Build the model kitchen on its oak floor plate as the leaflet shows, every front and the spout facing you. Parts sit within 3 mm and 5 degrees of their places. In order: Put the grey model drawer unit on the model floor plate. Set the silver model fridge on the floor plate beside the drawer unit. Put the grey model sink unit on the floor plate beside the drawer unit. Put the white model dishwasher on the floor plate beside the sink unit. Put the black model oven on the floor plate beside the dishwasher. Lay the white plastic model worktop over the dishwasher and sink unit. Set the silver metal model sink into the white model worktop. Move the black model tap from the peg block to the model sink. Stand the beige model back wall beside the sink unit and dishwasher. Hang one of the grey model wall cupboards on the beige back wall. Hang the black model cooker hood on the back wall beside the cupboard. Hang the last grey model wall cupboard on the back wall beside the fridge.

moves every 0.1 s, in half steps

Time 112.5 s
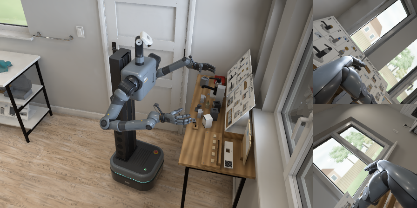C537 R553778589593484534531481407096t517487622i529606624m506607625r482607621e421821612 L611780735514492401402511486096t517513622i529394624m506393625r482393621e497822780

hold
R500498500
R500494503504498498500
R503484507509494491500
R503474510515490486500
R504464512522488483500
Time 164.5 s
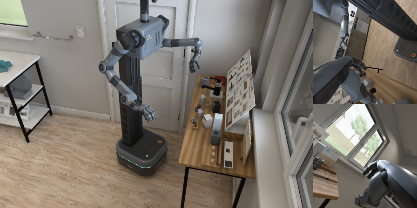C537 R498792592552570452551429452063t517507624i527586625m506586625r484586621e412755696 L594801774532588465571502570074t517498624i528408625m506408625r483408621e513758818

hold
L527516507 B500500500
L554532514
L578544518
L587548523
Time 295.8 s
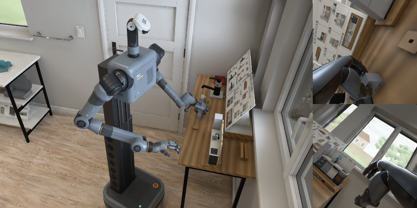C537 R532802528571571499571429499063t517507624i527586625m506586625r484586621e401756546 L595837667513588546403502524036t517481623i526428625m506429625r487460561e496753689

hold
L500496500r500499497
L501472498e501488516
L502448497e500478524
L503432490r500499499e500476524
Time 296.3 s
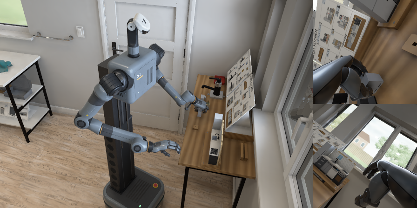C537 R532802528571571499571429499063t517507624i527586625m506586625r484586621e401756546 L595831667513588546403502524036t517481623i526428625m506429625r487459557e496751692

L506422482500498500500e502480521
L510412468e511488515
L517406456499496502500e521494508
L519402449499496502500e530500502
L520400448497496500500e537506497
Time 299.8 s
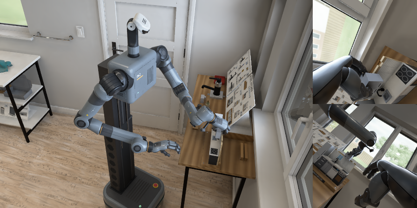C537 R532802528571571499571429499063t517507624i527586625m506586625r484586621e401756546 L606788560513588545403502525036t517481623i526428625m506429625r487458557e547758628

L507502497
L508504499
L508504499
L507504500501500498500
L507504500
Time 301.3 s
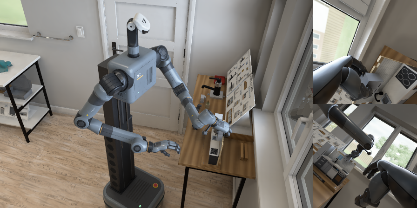C537 R532802528571571499571429499063t517507624i527586625m506586625r484586621e401756546 L609793559514588545403502525036t517481623i526428625m506429625r487458557e547758627

L498510499
L497510500
L499510502t502488498m500507497r500499500
L499510502
L500510500
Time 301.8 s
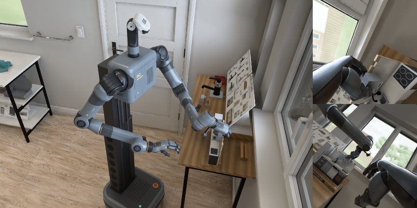C537 R532802528571571499571429499063t517507624i527586625m506586625r484586621e401756546 L609796559514588545403502525036t517482623i526429625m506429624r486457557e546758628

L500512500
L499512502
L497510500
L500506500
hold
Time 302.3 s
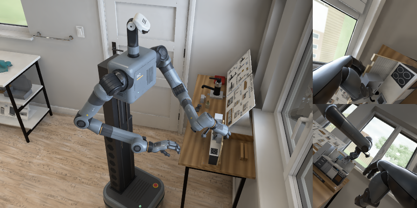C537 R532802528571571499571429499063t517507624i527586625m506586625r484586621e401756546 L608798559514588545403502525036t517482623i526429625m506429624r486457557e546759628

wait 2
Lt501493499i500503499m500503499
Lt501500500i500500501m500501500
Lt500501500i500499500m500499500
Lt500501500i500498500m500498500
Lt500502500i500498500m500497500
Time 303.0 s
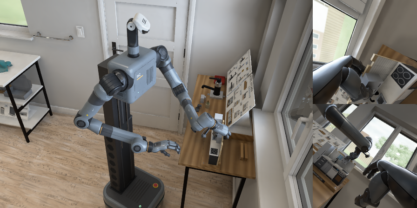C537 R532802528571571499571429499063t517507624i527586625m506586625r484586621e401756546 L608799559514588545403502525040t517484623i526427625m506427624r486457557e546759628

Lt500502500i500497500m500497500
Lt500506500i501493500m500493500r500501504
Lt500504500i501493500m500493500r500501505
Lt500502500r500501505
Lr500501505
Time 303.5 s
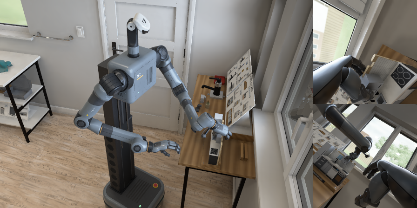C537 R532802528571571499571429499063t517507624i527586625m506586625r484586621e401756546 L608799559514588545403502525053t517488623i527419625m506419624r487458562e546759628

L498486496t500499500r500501504
L497460490r500501504
L493438495e514492498
L491432516e514494515
L489438546
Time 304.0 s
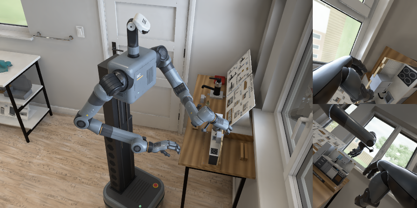C537 R532802528571571499571429499063t517507624i527586625m506586625r484586621e401756546 L607786560514588545403503526052t517488623i527419625m506419624r487460567e548758628

L489446578
L489462602
L489478612502502501500
L489492615
L488498614
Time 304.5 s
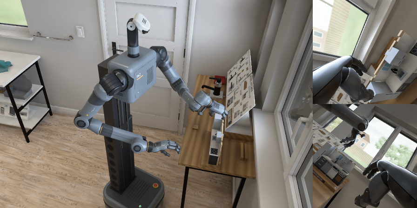C537 R532802528571571499570429499063t517507624i527586625m506586625r484586621e401756546 L604779588515588545404502527052t517488623i527419625m506419624r487460567e543761650

L486500613502502501500e462494605
L487500611
L489500612
L488500614500500500500
L489500612
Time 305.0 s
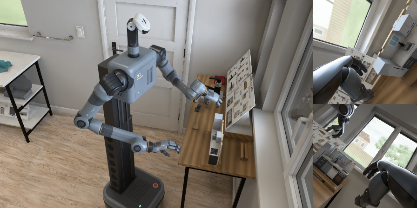C537 R532802528571571499571429499063t517507624i527586625m506586625r484586621e401756546 L601778619515588544404502528052t517488623i527419625m506419624r487460567e530757678

L488500614502502501500
L487500611
L487500611
L487500611501502498500e416442566
L488502614e412438555
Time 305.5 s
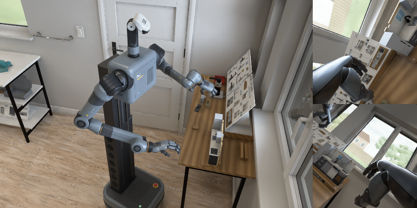C537 R532802528571571499570429499063t517507624i527586625m506586625r484586621e401756546 L598778649516588545405502530052t517488623i527419625m506419624r487460567e509744699

L488512610
L488526607500500500500
L489546598
L490566586500502500500
L494584574
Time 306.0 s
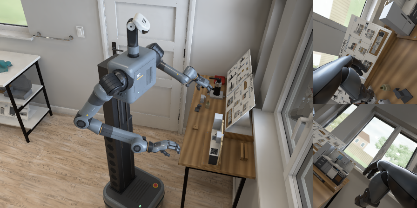C537 R532802528571570499570429499063t517507624i527586625m506586625r484586621e401756546 L595790675516588544405502531052t517488623i527419625m506419624r487460567e489733705

L494596560
L495600548
L495596538e493530478
L496586527
L498570516
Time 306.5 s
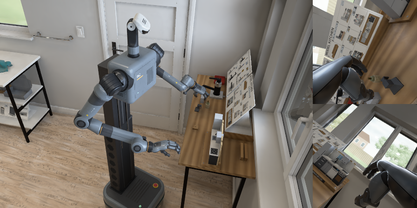C537 R532802528571571499571429499063t517507624i527586625m506586625r484586621e401756546 L594815686516588544405502531052t517488623i527419625m506419624r487460567e485740700

L499548504
L499522502
L500506500
hold
hold
L502520501
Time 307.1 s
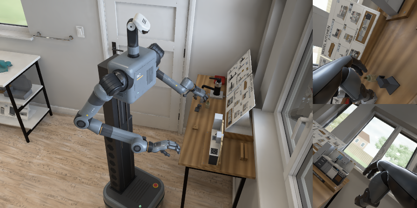C537 R532802528571571499571429499063t517507624i527586625m506586625r484586621e401756546 L594819687517588544405502531052t517488623i527419625m506419624r487460567e485744697

L503542502
L503550502500502500500
L503550502
L502546501
L500540500
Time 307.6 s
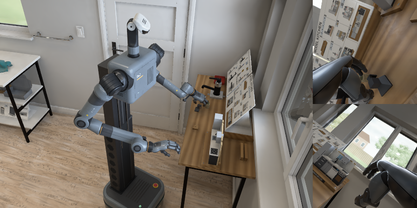C537 R532802528571571499571429499063t517507624i527586625m506586625r484586621e401756546 L595831687517588544405502532052t517488623i527419625m506419624r487460567e487750691

L500534500
L500528500
L500516500
hold
hold
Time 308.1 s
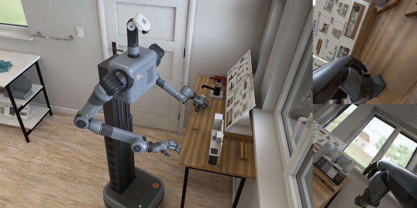C537 R532802528571571499571429499063t517507624i527586625m506586625r484586621e401756546 L595838687517588544405502532052t517488623i527419625m506419624r487460567e488754687

Lt500497500i500503500m500502500
L500500500t500495500i500505500m500505500
hold
Lt500496500i500505500m500505500
Lt500496500i499505500m500504500
Li499505500m500504500
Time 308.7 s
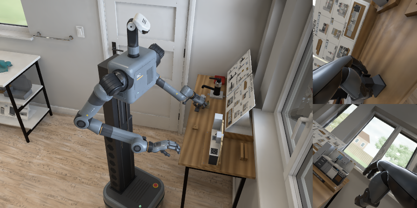C537 R532802528571571499571429499063t517507624i527586625m506586625r484586621e401756546 L595838688517588544405502532040t517482623i526426625m506425624r487460567e488754687

Lt500496500i499506500m500504500
Lt500496500i499506500m500504500
Li499506500m500504500
Lt500501500i500501500m500504500
Lm500504500
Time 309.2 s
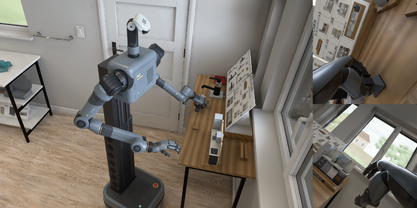C537 R532802528571571499571429499063t517507624i527586625m506586625r484586621e401756546 L595838687517588544405502532031t517479624i525432625m506431624r487460567e488754687

Lm500504500
Lt500497500i500503499m500499500
Lt500491499i500505499m500501499r500500499
Lt501486497i499507498m500503498r500500497
Lt501486497i499508498m500506498
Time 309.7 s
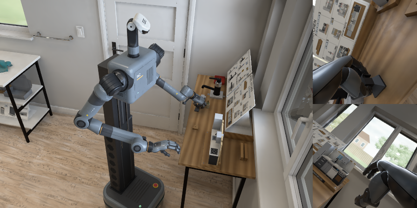C537 R532802528571571499571429499063t517507624i527586625m506586625r484586621e401756546 L595838688517588544405502532029t517478624i525433625m506432624r487460565e488754687

Lr500500497
Lm500506498r500500497
Lr500500497
Lr500500497
hold
L500496500r500499497
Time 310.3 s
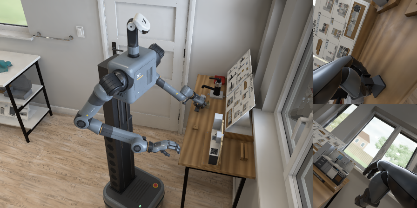C537 R532802528571571499571429499063t517507624i527586625m506586625r484586621e401756546 L595838688517588544405502532028t517478623i525433625m506433624r487460560e488754687

L498472499
L497446498
L497430493r500499498
L500420486e495458541
L501408474e500454542
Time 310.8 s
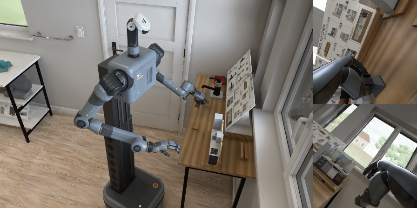C537 R532802528571571499571429499063t517507624i527586625m506586625r484586621e401756546 L595826686517588544405502532028t517478623i525433625m506433624r487458557e486746695

L503400465
L502394462
L502394460502498501500
L501396454
L502400445
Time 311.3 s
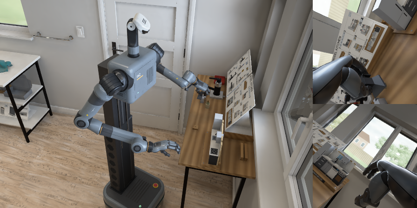C537 R532802528571571499570429499063t517507624i527586625m506586625r484586621e401756546 L595795675517588545405502532028t517478623i525433625m506433624r486458556e487737702

L506412433e541496512
L507428417499498502500e559512503
L508450403e573532490
L509466394500498500500e583544476
L509482391e590548463
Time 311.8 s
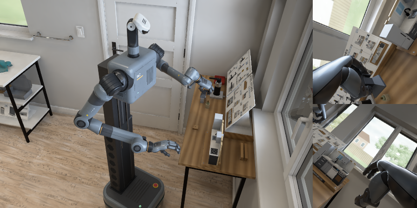C537 R532802528571571499571429499063t517507624i527586625m506586625r484586621e401756546 L597779652516588544405502530028t517478623i525433625m506433624r486458556e503742701

L507492387500498500500
L507498387
L508500385499498502500
L508500385
L507500387
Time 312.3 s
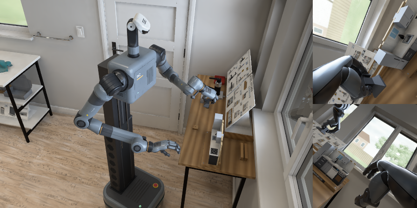C537 R532802528571571499571429499063t517507624i527586625m506586625r484586621e401756546 L599778622514588545404501529028t517478623i525433625m506433624r486458556e526755683

L507500387500498500500
L507500387
L507498387e554514403
L507498387497500500500e548506402
L507500387e540502399
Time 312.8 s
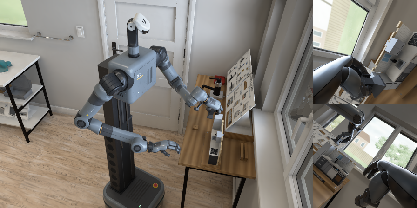C537 R532802528571571499571429499063t517507624i527586625m506586625r484586621e401756546 L600778594514588545404501527028t517478623i525433625m506433624r486458556e541761657

L507500387497498500500e534498397
L508500388
L507500387
L507498387500500500500
L507500390
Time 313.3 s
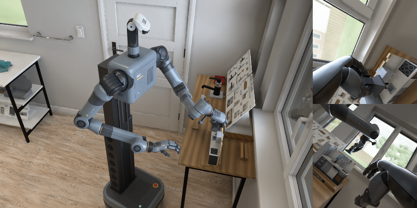C537 R532802528571571499571429499063t517507624i527586625m506586625r484586621e401756546 L602778561512588545403500526028t517478623i525433625m506433624r486458556e548758628

L507514400498500499500
L506528419
L505542455497500500500
L503548485
L502536504
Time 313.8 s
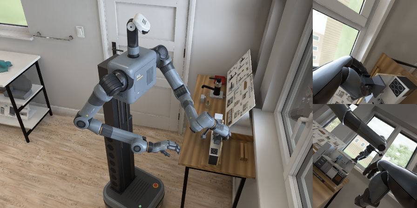C537 R532802528571571499571429498063t517507624i527586625m506586625r484586621e401756546 L603786542512588546403500525028t517478623i525433625m506433624r486458556e547753613

hold
L500504503
hold
hold
hold
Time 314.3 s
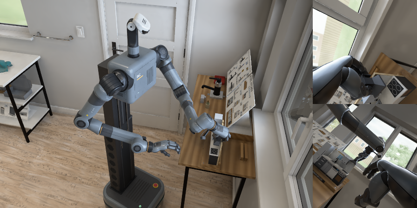C537 R532802528571571499571429499063t517507624i527586625m506586625r484586621e401756546 L603788543512589545403500525028t517478623i525433625m506433624r486458556e547753614

hold
hold
hold
L500500500t502487498i499508498r500499500
L504504501
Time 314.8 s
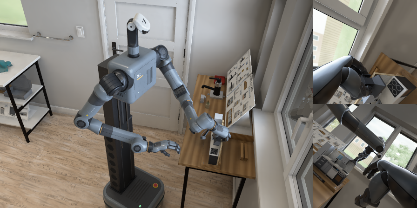C537 R532802528571571499571429499063t517507624i527586625m506586625r484586621e401756546 L603788543512589545403501525028t517478623i525433625m506433624r486457556e547754614

L508506503498498499500
L508506506
L508506506498498499500
L508504506
L507504505498500499500
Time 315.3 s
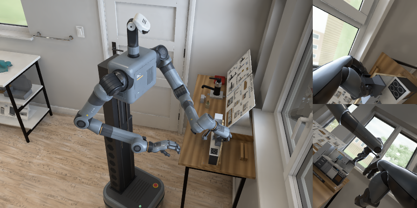C537 R532802528571571499571429499063t517507624i527586625m506586625r484586621e401756546 L606790544512589544403502524028t517478624i525433625m506433624r486457556e547754614

L503506502
L502510501498500499500
L500510500
L500510500
L500510500
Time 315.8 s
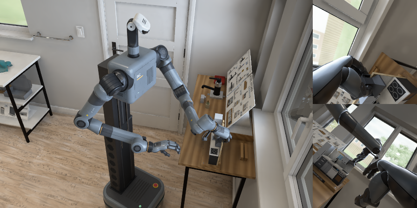C537 R532802528571571499571429499063t517507624i527586625m506586625r484586621e401756546 L606792545513589543403503524028t517478624i525433625m506433624r486457556e547754615

L500512500
L498512499
L497510500
L499510502
L500510500e505496503
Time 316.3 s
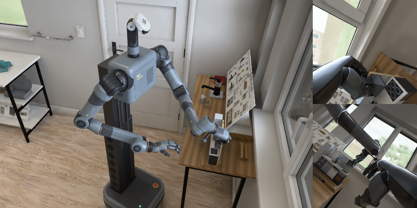C537 R532802528571571499571429499063t517507624i527586625m506586625r484586621e401756546 L606795545513589543403502524028t517478624i525433625m506433624r486457556e546755615

L500510500
L500510500
L500512500
L500512500
L500512500
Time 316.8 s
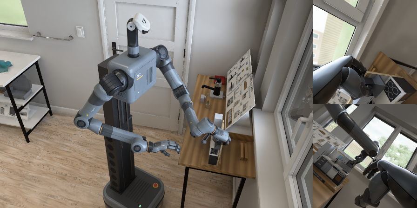C537 R532802528571571499571429499063t517507624i527586625m506586625r484586621e401756546 L606798545513589543403502524028t517478624i525433625m506433624r486457556e547754615

L500510500
hold
L500502500
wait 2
Lt500493499i500504499m500502500
Lt499500500i500501500m500501500
Lt500501500i500499500m500499500
